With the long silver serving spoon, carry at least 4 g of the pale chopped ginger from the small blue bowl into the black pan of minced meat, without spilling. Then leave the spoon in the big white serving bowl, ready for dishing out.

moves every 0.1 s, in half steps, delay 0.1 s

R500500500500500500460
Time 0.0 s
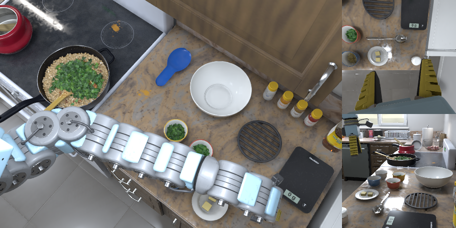C568 R564777283512599506593491464092e503707300

R507502500501500497460
R521506504499498491460
R545516508497496483465
R568526515497492472500
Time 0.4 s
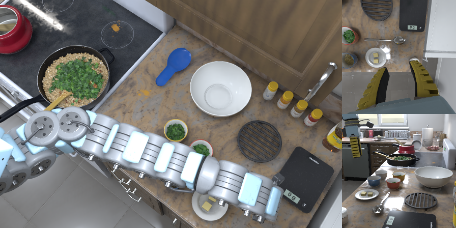C568 R568778284517598505593486465044e503708300

R583536522500490461500
R595542529503488454500
R590538530505490450500e501534497
R571532532510492450500
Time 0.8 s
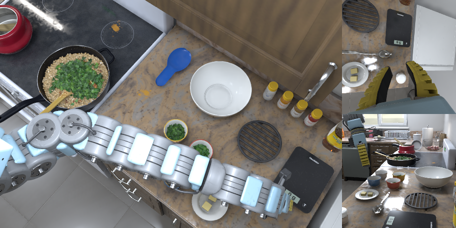C568 R587786289542590508588461472039e506712300

R557532533512494451500
R543524525514498457500
R522520517514500468500e471580510
R512518516513502476500
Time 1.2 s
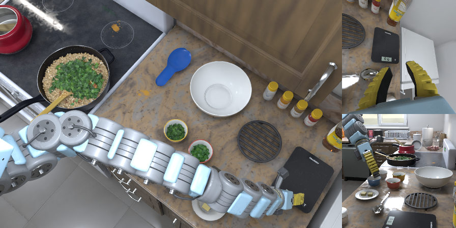C568 R598793295567572517573439470039e506719297

R512514521514500473500
R516512518514502473500
R510514517513504476500
R505512516514506477500
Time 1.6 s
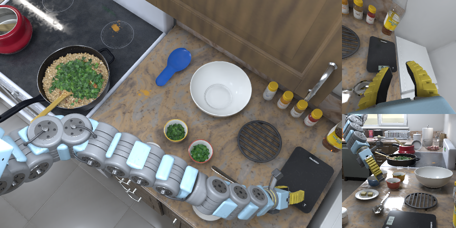C568 R601796298579557523561431462039e499737300

R499514517517506478500
R499512517517506478500
R499510517518508480500
R497512518518510480500
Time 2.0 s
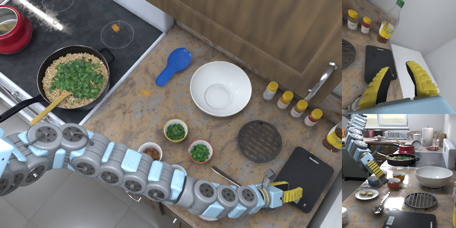C568 R601798302587542525549427451039e492754299

R494512520520512479500
R486516523522512482500
R484514519522514482500
R484514519522516482500
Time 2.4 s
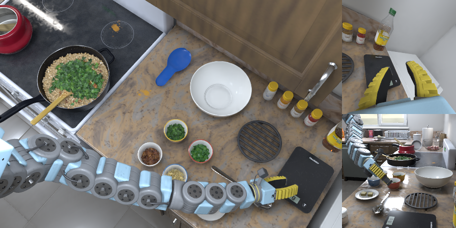C568 R599800306594527522534430437039e484770296

R482510516520514486500
R484508512515512491500
R486504511514512492500
R486506511514512492500
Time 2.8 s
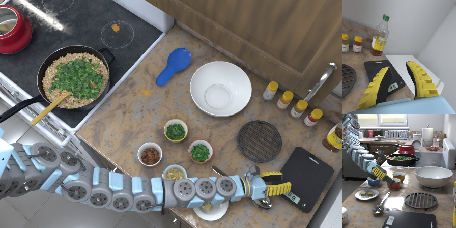C568 R596803309598516515522437425039e477783295

R486508511512512493500
R485510509513512494500
R484504512515512493500
R470506516525526494500
